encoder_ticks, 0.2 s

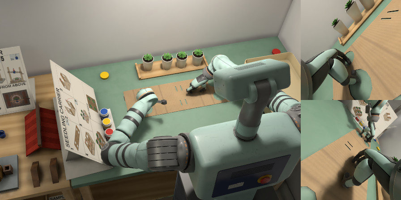R joints 49 22 -35 65 98 -84 -38, 521 -65 1, 0 1 -100, 1 100 1, 23, tips 14 15 91, 13 64 91, 5 37 63. L joints 31 36 -38 98 38 -79 71, 525 188 -2, 4 0 -100, -100 1 -4, 13, tips 14 -21 90, 15 -56 92, 5 -37 60. Torso joints 269. Base. Camera -426 414 1363, 57 -15 -81, -24 -97 1
2601,2298,1647,2784,3165,1092,1612,23,14,15,91,13,64,91,5,37,63,2404,2457,1618,3158,2481,1150,2851,13,14,-21,90,15,-56,92,5,-37,60,269,0,0,2048

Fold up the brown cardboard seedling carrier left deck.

2600,2295,1644,2777,3159,1094,1608,25,14,14,91,12,65,93,5,37,63,2405,2456,1618,3157,2481,1150,2851,0,14,-24,90,15,-53,91,5,-37,60,269,0,0,2048
